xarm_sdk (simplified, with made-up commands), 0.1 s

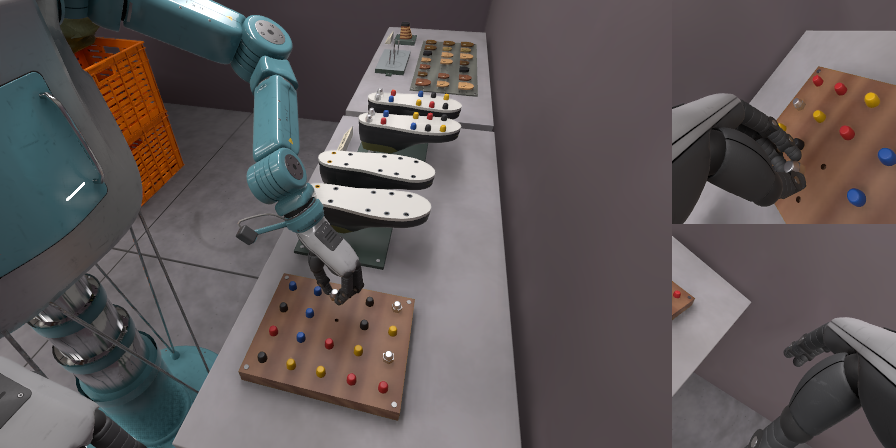R 407 -197 240, 0 0 -100, 100 0 0, 96, tips 15 -12 123, 21 106 124, 4 106 125. L 482 151 59, 0 0 -100, -99 16 0, 9, tips 15 -35 124, 24 -60 125, 6 -57 125. Base. Camera 627 -218 586, -26 68 -68, 94 34 -1
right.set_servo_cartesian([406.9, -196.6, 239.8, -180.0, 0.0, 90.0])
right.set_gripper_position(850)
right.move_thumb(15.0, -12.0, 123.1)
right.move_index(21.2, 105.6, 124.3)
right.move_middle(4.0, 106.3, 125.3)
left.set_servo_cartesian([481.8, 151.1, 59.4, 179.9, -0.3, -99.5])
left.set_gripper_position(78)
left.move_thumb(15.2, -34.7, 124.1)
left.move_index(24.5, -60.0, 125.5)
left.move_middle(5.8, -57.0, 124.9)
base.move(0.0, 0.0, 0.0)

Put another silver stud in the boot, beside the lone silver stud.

right.set_servo_cartesian([407.0, -196.5, 240.1, -180.0, 0.0, 90.0])
left.set_servo_cartesian([464.6, 184.2, 94.4, 179.9, -0.3, -78.0])
left.set_gripper_position(0)
left.move_thumb(16.4, -46.6, 120.2)
left.move_index(23.0, -53.0, 123.4)
left.move_middle(6.2, -51.7, 123.2)
